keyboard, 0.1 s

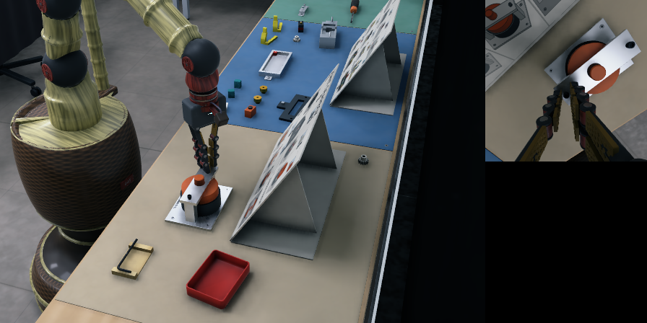R -100 839 1123, 0 100 0, -83 0 -56, 14. Base. Camera 933, -1 60 80, 100 2 0

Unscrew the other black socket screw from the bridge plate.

> r2 e12
